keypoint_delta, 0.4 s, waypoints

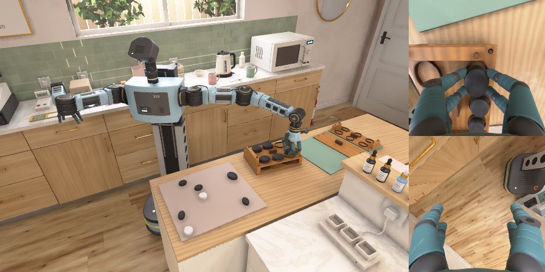R -894 735 1385, 0 100 0, 99 0 -16, 112, tips 19 -66 131, 19 66 131, -19 66 131, -19 -66 131. L 448 822 1099, 0 100 0, 27 0 -96, 30, tips 18 23 130, 19 -24 131, -19 -24 131, -19 23 131. Base. Camera 916, -2 54 84, 100 4 0

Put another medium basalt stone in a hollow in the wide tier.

R500500500499501500499500500 L500509500496500514504500486t500489497i500519493m500519494r500481494 B500500500
